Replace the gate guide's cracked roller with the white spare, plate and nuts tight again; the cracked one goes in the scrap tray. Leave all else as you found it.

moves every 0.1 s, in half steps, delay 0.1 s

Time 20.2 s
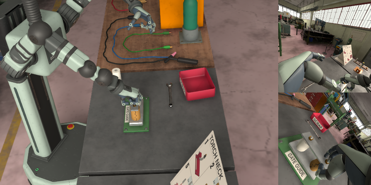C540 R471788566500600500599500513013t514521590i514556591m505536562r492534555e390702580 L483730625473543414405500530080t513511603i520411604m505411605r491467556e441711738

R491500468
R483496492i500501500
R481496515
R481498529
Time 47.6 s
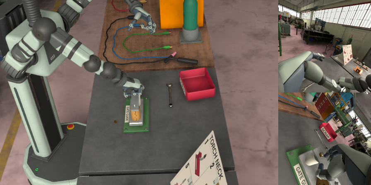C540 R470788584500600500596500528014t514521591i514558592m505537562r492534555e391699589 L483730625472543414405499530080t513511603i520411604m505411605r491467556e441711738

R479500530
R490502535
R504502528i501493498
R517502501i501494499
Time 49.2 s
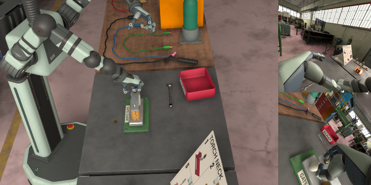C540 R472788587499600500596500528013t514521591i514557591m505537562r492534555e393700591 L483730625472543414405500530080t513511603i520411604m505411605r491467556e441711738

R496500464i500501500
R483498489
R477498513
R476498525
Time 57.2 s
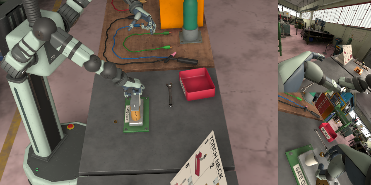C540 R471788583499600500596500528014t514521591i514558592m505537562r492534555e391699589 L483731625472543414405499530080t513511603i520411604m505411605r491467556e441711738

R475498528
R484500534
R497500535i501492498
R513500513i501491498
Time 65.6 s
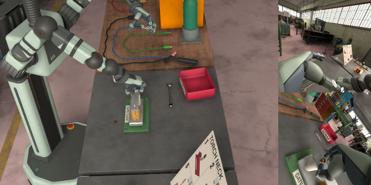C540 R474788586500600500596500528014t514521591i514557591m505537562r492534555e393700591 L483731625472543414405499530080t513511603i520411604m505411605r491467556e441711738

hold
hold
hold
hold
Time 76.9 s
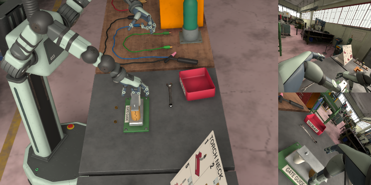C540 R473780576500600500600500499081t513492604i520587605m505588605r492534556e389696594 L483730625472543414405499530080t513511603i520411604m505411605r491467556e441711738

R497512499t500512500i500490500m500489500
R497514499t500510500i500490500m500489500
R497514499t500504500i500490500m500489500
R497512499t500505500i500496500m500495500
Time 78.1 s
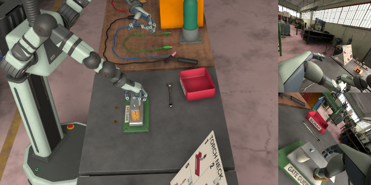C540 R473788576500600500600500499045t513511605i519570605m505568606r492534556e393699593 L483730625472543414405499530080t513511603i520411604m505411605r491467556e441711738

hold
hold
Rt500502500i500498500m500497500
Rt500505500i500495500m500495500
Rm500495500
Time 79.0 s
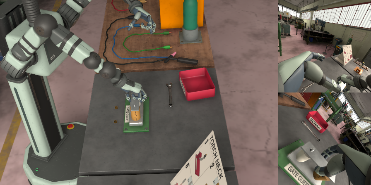C540 R473788576500600500600500499031t513517605i519560606m505560606r492534556e393699593 L483730625472543414405499530080t513511603i520411604m505411605r491467556e441711738

Rt500505500i500494500m500494500
Rt500503499i500497499m500498499
Rt500512497i500495498m500496498r500500498
Rt501520494i499492497m500493496
Rt502523493i499490497m500491496r500500497
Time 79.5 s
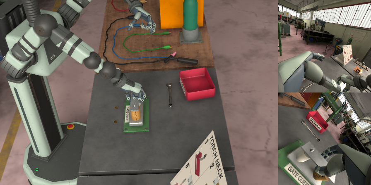C540 R473788576500600500600500499028t513518604i520558605m505558605r492534555e393699593 L483731625472543414405499530080t513511603i520411604m505411605r491467556e441711738

Ri499489497m499490496
Rt502521494r500500498
Ri499488497r500500498
Rr500500498
hold
R498496501m500490497r500500498 Lt500497501i500505501m500503500
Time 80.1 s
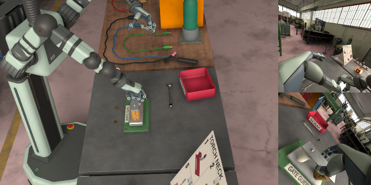C540 R473788576500600500600500499026t513519604i520558605m505558605r492534551e393699593 L483730625472543414405499530080t513511603i520411604m505411605r491467556e441711738

R498492501 Lt500494501i500509501m500506500
R497486499 Lt500491501i500511501m500509500
R496480501r500501498 Li500505500m500511500
R496474501 L496504493502500499500t500495500i500504500m500505500
R498468501 L491516479506498498500t500495500i500503500m500505500
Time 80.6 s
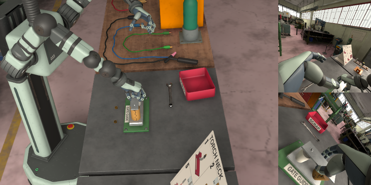C540 R473785576500600500600500499026t513519604i520558605m505558605r492534549e391697594 L483731625472543414405499530068t513502604i520422605m505421605r491467556e441711737

R498462489 L487530458512494497500i500502500m500501500
R494460461r500501499 L483548437517492496500t500482500i500508500m500509499r500499498
R488466431 L480560422521490496500t500498500i500501500m500501500r500499500
R487480408 L480564415524490496500
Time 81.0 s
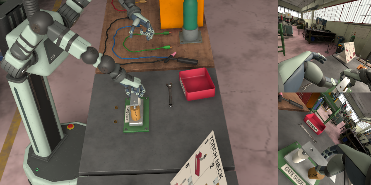C540 R473778571500600500600500499026t513519604i520558605m505558605r492535548e388696590 L481739615477551417403499526053t513492605i520427606m505426605r491466555e443705724

R486494399 L480562415523490495500r500500501
R486498399 L480562419523490495500
R484496400 L479562421523490495500
R485496402 L478560423523490495500t500501500
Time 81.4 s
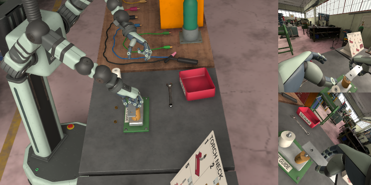C540 R470777550500600500600500499026t513519604i520558605m505558605r492536547e387701578 L478753597484566426402498519059t513496605i520425605m505424605r491466556e442701699

R486496399501500497500 L477564422523490495500
R487498401 L482566426523490495500
R488496410 L486568432521490496500
R490496430 L488566446518492495500
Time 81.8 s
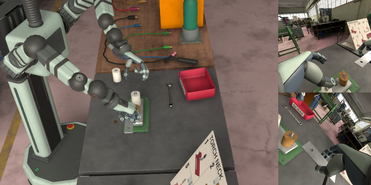C540 R467777528500600500600500499026t513519604i520558605m505558605r492536547e386710564 L474768581492578438401499511060t513497605i520425605m505424605r491466556e436706673

R492496455 L490552463514494496500
R496494483 L495534482509496499500
L499516496504498499500
hold
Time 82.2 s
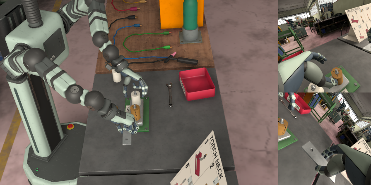C540 R466777519500600500600500499026t513519604i520558605m505558605r492536547e385715561 L473778573495584445400499507060t513497605i520425605m505424605r491466556e433712663

hold
hold
hold
hold
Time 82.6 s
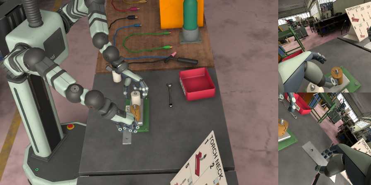C540 R466777519500600500600500499026t513519604i520558605m505558605r492536547e385715561 L473779573496584446400500507060t513497605i520425605m505424605r491466556e433712662

R498496504
R497496507 L497496507
R498496508
hold
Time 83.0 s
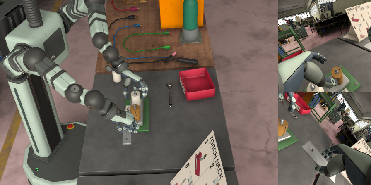C540 R466777519500600500600500499026t513519604i520558605m505558605r492536547e385714561 L473778573496584446400500507060t513497605i520425605m505424605r491466556e433711663

R499496506
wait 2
L499514498
L499530491
L498542482
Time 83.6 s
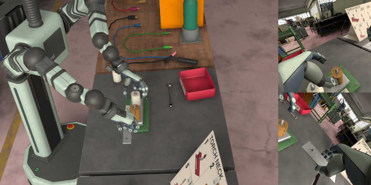C540 R466776520500600500600500499026t513519604i520558605m505558605r492536547e385714561 L473781573496584446400500507060t513497605i520425605m505424605r491466556e433714661

L498546479
L499540484e506542477
L498528489e509536485
L497516495e508526490
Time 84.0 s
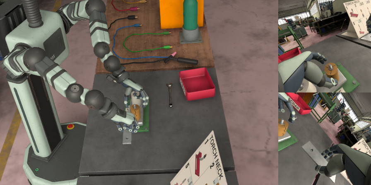C540 R466777519500600500600500499026t513519604i520558605m505558605r492536547e385714561 L473790568496584446400499507060t513497605i520425605m505424605r491466556e434721657

L496510498e506522491
Rt503522494i498488497m500490496 L497504499e504516495
hold
hold
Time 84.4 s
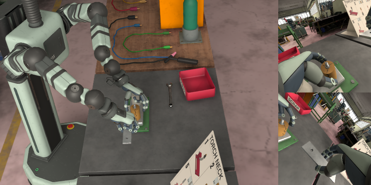C540 R466777520500600500600500499026t513519604i520558605m505558605r492536547e385714561 L473792567496584446400500507060t513497605i520425605m505424605r491466556e435723656

hold
hold
hold
hold
hold
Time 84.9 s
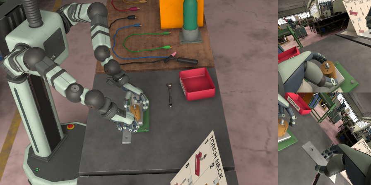C540 R466776520500600500600500499026t514519604i520558606m506557605r492536547e385714561 L473792567496584446400500507060t513497605i520425605m505424605r491466556e435723656

hold
Lt500497500i500502500m500503500
Lt500495500i500504500m500505500
Li500504500
Lt500495500i500504500m500505500
Lt500496500i500504500m500505500
Lt500496500i500505500m500505500
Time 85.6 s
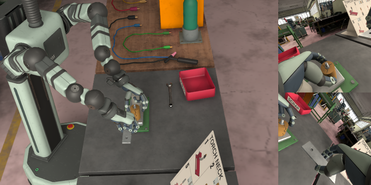C540 R466776520500600500600500499026t514519604i520558606m506557605r492536547e385714561 L473792567496584446400500507050t513492605i520430605m505430605r491466556e435723656

Lt500496500i500505500m500505500
Lt500496500i500505500m500505500
Lt500496500i500505500m500505500
Lt500496500i500505500m500505500
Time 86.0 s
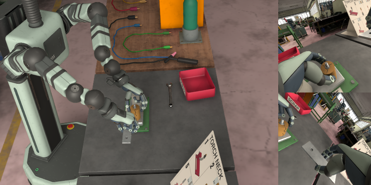C540 R466776520500600500600500499026t514519604i520558606m506557605r492536547e385714561 L473792567496584446400500507040t513488605i520435605m505436605r491466556e435723656

Lt500501500i500505500m500505500
Rt501521494 Li500505500m500505500
Lt500497500i500501500m500501500
Lt500489499i500502499m500502499r500500498
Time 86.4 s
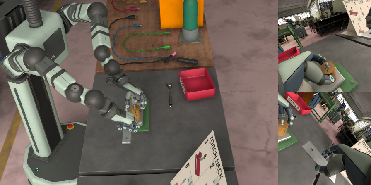C540 R466776520500600500600500499026t514519604i520558606m506557605r492536547e385714561 L473792567496584446400500507036t513489605i520440606m505440606r491466556e435723656

Lt501482497i500504499m500504498
Lt501482496i499507498m500507497r500500497
Lt501483496i499509498m500509497
Lt501484497r500500498
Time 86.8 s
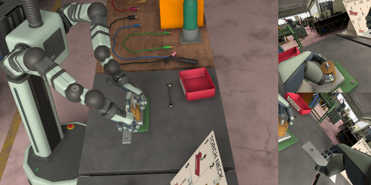C540 R466776520500600500600500499026t514519604i520558606m506557605r492536547e385714561 L473792567496584446400500507033t513485604i520440605m505440605r491466553e435723656

Lr500500498
Lr500500498
hold
L499494503t501483497r500500498
L499488503
L498480504
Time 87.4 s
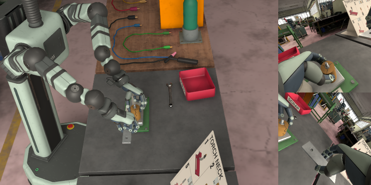C540 R466777520500600500600500499026t514519604i520558606m506557605r492536547e385714561 L473791567496584446400500507033t513486604i520440605m505440605r491466550e435723656

L498472504r500499498
L499462503
L499450503
L499432506
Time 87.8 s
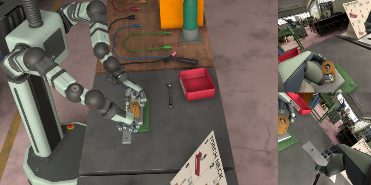C540 R466776520500600500600500499026t514519604i520558606m506557605r492536547e385714561 L473785567496584446400500507033t512486604i520440605m505440605r491465548e434719657

L501412504r500499499
L513412513500498500500
L544440533500496500500
L570472552499494498500
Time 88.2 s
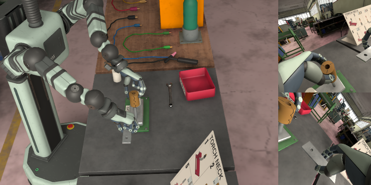C540 R466776520500600500600500499026t514519604i520558606m506557605r492536547e385714561 L475769568496584445400500506033t513486604i520440605m505440605r491464547e432712661

Rt500522494m500491497 L584492562497492499500
L585500564498492501500
L585500564498494501500
L584500562499494498500
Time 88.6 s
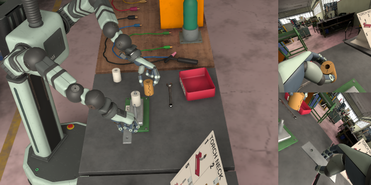C540 R466777520500600500600500499026t512519604i520557606m506558605r492536547e385714561 L493767581499583445400500501033t513486604i520440605m505440605r491464547e440712670

L585500564499492498500
L586502561500492500500
L587502563498492501500
Rt503522494 L587500563497492499500
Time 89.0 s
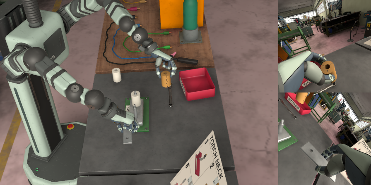C540 R466776520500600500600500499026t512519605i520557606m506558605r492536547e385714561 L512768593502583444400500496033t513486604i520440605m505440605r491464547e446716676

L585500564499492498500
L585500564499492498500t502483496m500508498
L585500564497492499500
L579514558497494499500
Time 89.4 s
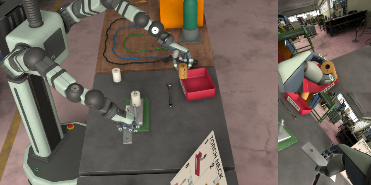C540 R466776520500600500600500499026t512519605i520557606m506558605r492536547e385714561 L531768606506582444401500490033t513486604i520440605m505440605r491464547e451723678

L567538551499494498500
Rt504522493 L547566538
L522588522500498500500
L504594509
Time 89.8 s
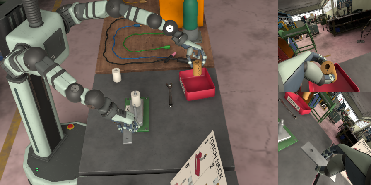C540 R466777520500600500600500499026t513519605i520557606m506558605r492536547e385714561 L545778615508582444401500487033t513486604i520440605m505440605r491464547e455735677

L495582503
L495558503
L495536503
L495516503
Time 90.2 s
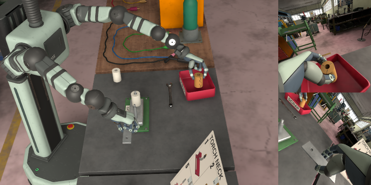C540 R466776520500600500600500499026t514519604i520558606m506558605r492536547e385714561 L545795615508582444401500486033t513486604i520440605m505440605r491464547e456743677

hold
hold
hold
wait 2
L494496506
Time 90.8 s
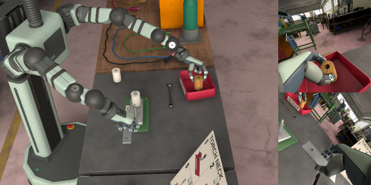C540 R466776520500600500600500499026t514519604i520558606m506558605r492536547e385714561 L545796615508582444401500486033t513486604i520440605m505440605r491464547e456743677

L492496506
hold
hold
hold
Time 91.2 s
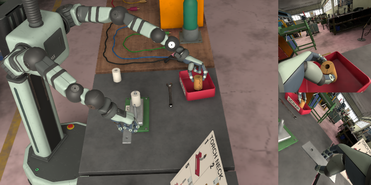C540 R466776520500600500600500499026t514519604i520558606m506558605r492536547e385714561 L544796615508582444401500486033t513486604i520440605m505440605r491464547e457742678

L496502505
L496504505
L496506505
L498506504
L497508502
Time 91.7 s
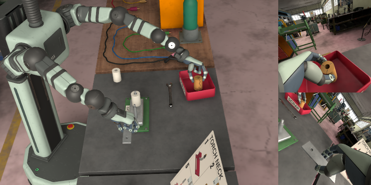C540 R466776520500600500600500499026t514519604i520558606m506558605r492536547e385714561 L545797616508582444401500486033t513486604i520440605m505440605r491464547e457743678

Rt501521494i498488496 L495508503
L496496505
hold
L498498504
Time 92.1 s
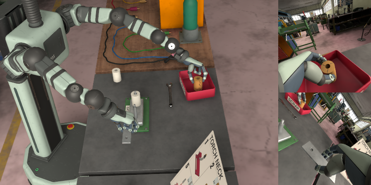C540 R466776520500600500600500499026t514519604i519558605m506558605r492536547e385714561 L545797616508582444401500486033t514486604i520440605m506440605r491464547e457743678

hold
hold
hold
Lt500487498i499506499m499506498
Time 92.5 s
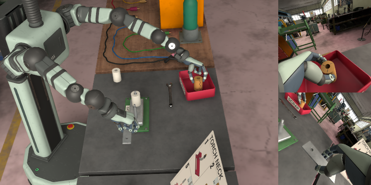C540 R466776520500600500600500499026t514519604i519558605m506558605r492536547e385714561 L545797615508582444401500486033t514486604i520440605m506440605r491464547e457743678

Lt500496500i500502500m500502500
Lt500501500i500499500m500499500
hold
Li500499500m500499500
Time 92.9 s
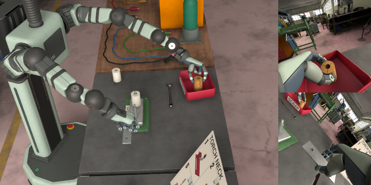C540 R466776520500600500600500499026t514519604i519558605m506558605r492536547e385714561 L545797615508582444401500486035t514487604i520439605m505439605r491464547e457743678

Lt500501500i500499500m500499500
Lt500503500i500497500m500497500
Lt500506500i500492500m500491500r500501502
Lt499508500i500489500m500489500r500501504
Lt499510500i500488500m500487500r500501504
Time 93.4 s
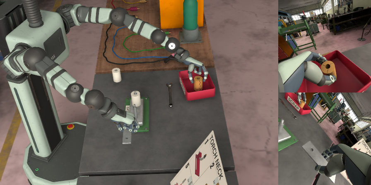C540 R466776520500600500600500499026t514519604i519558605m506558605r492536547e385714561 L545797616508582444401500486045t514491604i520434605m505434605r491464548e457743678

Lt499506500r500501505
Li500495500r500501504
L493494504r500501504
L493476507
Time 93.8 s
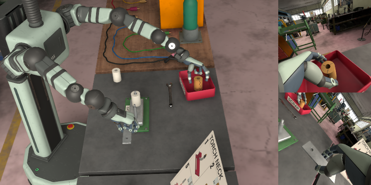C540 R466776520500600500600500499026t514519604i519558605m506558605r492536547e385714561 L545797616508582444401500486062t512499604i520424606m505423605r491466553e457743678

L495452511
L494424516t500499500
L487406523
L462416530500508500500
